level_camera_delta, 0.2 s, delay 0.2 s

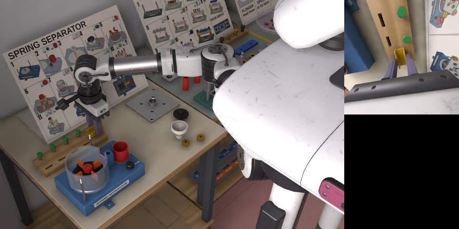R -234 952 1001, -1 100 -1, -70 0 71, 23. Base. Camera 989, 0 67 75, 100 0 0

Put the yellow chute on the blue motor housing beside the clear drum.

R508445481500500500495 B500500500
